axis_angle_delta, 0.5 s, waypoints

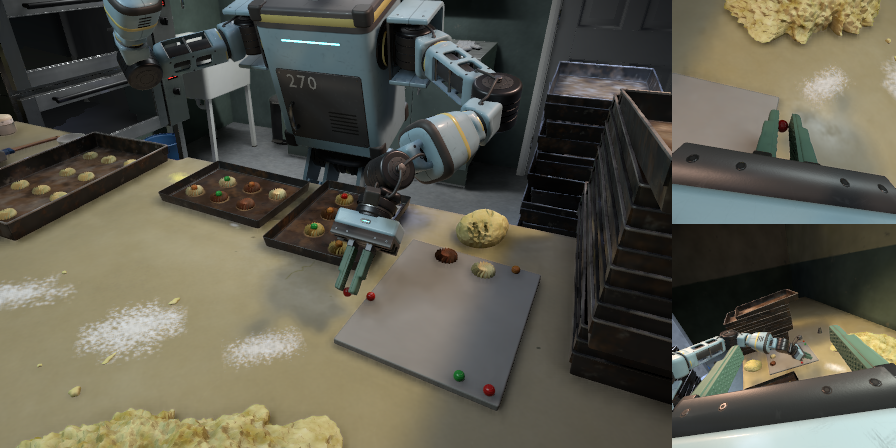R 470 -76 513, 27 96 -7, 96 -27 6, 110. L 697 369 70, 75 -2 -66, -4 -100 -1, 14. Base. Camera 1246 623 546, -77 -38 -51, -44 90 -1

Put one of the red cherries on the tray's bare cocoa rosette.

right position: 0.0 0.0 0.0
left position: -10.3 -16.1 1.1; rotation: 0.01 0.01 -1.00 17.5; gripper: 1.3
